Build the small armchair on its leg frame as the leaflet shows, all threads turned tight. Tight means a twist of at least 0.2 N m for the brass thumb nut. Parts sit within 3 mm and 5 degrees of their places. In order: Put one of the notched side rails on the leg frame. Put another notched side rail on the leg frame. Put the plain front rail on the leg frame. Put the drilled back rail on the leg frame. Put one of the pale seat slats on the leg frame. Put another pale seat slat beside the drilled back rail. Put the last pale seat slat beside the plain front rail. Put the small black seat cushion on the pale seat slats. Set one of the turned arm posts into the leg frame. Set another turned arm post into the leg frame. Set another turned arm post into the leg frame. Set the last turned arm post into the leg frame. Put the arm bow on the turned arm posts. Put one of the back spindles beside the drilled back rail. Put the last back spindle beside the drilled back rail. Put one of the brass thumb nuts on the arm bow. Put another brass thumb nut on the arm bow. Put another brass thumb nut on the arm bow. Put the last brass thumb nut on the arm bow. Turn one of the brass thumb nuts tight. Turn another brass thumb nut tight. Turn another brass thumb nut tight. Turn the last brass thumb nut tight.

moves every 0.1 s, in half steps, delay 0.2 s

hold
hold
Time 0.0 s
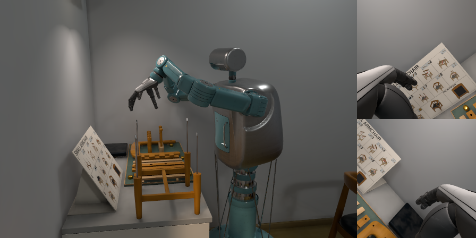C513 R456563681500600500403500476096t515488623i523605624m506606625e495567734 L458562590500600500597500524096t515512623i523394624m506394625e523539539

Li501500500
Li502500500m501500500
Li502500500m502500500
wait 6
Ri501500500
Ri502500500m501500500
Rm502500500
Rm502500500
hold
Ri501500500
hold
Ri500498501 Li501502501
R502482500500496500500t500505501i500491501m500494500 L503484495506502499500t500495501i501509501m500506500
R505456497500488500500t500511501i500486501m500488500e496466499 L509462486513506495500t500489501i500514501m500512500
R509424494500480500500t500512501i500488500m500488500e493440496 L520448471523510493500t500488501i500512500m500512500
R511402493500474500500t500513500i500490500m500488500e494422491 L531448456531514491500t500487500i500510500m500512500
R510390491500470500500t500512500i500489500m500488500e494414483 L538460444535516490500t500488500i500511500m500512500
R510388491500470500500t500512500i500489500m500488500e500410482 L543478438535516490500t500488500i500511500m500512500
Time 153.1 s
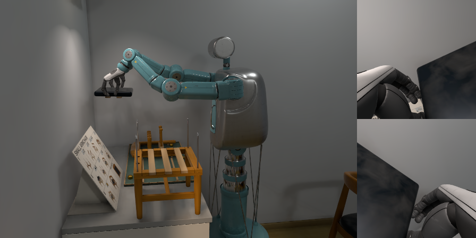C513 R408551692498600494400498508023t512530624i521568625m507568625e496532715 L411551637494598520593498537024t510470623i521430626m506432625e491544609

B492518499
B489525498
B487532498
B484539498
B481545498
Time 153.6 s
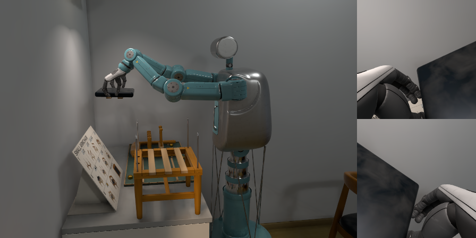C513 R412551684498600494400498509023t512530624i521568625m507568625e499532708 L415550629494598519593498537024t510470623i521430626m506432625e494544602

B479550498
B478554497
B476558497
B475561497
B474563497
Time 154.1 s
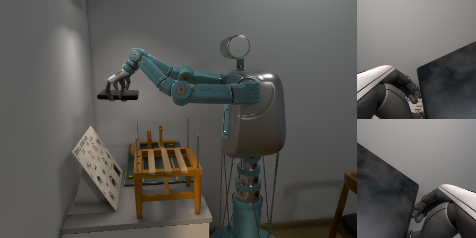C513 R422551658498600494400498510023t512530624i521568625m507568625e509532684 L424550603494598519593499536024t510470623i521430626m506432625e503544577

B473565497
B473565497
B473564496
B474563496
B475560497
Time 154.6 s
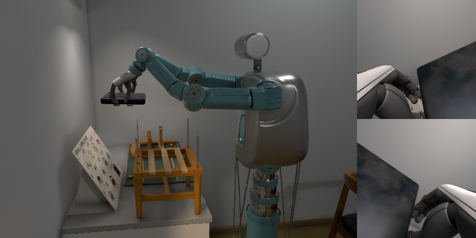C513 R435550624498600494401498511023t512530624i521568625m507568625e523532649 L437550569494598520594498535024t510470623i521430626m506432625e515544543

B476557498
B478553498
B480549497
B482543497
B485537498
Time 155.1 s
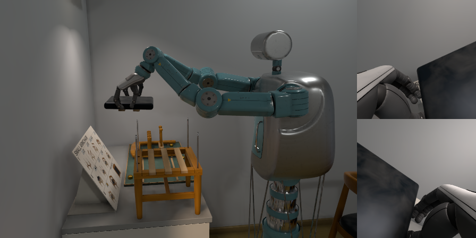C513 R447550594498600494401498512023t512530624i521568625m507568625e535532617 L448550539494598520594498534024t510470623i521430626m506432625e526544511

B488530499
B490523499
B493516499
B497508499
hold
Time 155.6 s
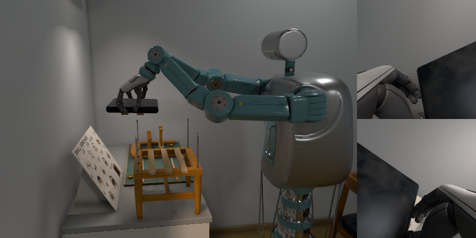C513 R453551577498600494401498513023t512530624i521568625m507568625e542532598 L454551522495598520594498533024t510470623i521430626m506432625e532544492

hold
hold
hold
hold
hold
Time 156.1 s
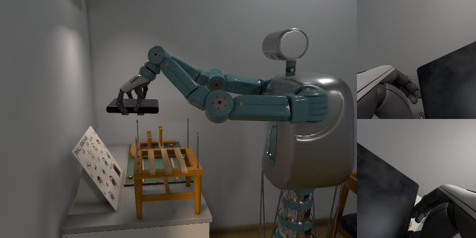C513 R454551577498600494401498513023t512530624i521568625m507568625e543532596 L454551522495598520594498533024t510470623i521430626m506432625e533544490

hold
R519500477492494500500 L522500513
R539504472490494500500e489570533 L543506508504502501500e501532469
R559512470488494501500e491584549 L563512506e502540446
R574514466487492499500e499578556 L581514502504502501500e505540435
R592518464487490499500e504570561 L597520500504502499500e511542432
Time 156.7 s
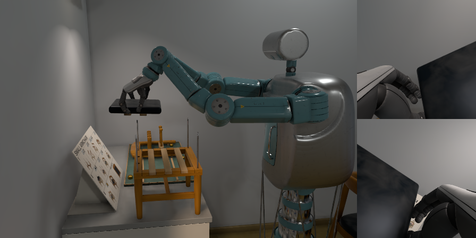C513 R457551576498600491401499512023t512530624i521568625m507568625e542539600 L458551521494598520594499534024t510470623i521430626m506432625e533548487

R600524462487490499500e509558566 L604524498504502499500e516534428
R594540463487492497500e516550566 L598540499506502499500e519528426
R579560467487492497500e520542565 L582560501506502499500e523524425
R547584472489492496500e523548554 L549586507e526522434
R522602478487492497500e525560535 L520602514e526520445
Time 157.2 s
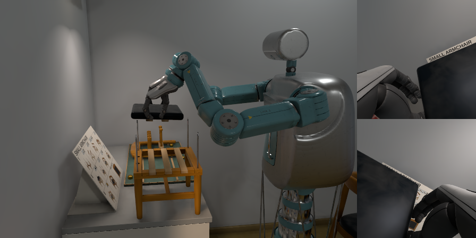C513 R478558572498598483400499510023t512530624i521568625m507568625e543556618 L481557516492597522593499536024t510470623i521430626m506432625e536557467

R508608482487494497500 L506610517506504499500e524532463
R506606482487494497500 L504606518e524546478
R506594482487494499500 L506596517506506499500
R506582482487494499500 L504584518
R504564483485494499500 L504566518506506501500
